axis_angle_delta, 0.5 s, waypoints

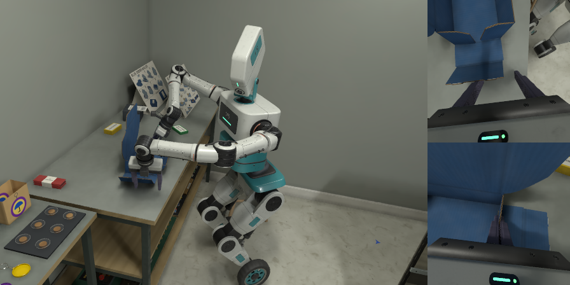R 501 -203 822, 51 -17 -85, -39 -92 -4, 2. L 567 157 843, -11 -30 -95, -93 38 -1, 90. Base. Camera 789 1279 1663, -37 -81 -46, -92 37 9

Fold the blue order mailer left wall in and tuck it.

right position: -0.3 0.0 -1.8; rotation: 0.51 0.84 0.21 2.4; gripper: 0.0
left position: -3.4 -2.7 -2.7; rotation: 0.98 -0.02 -0.18 1.7
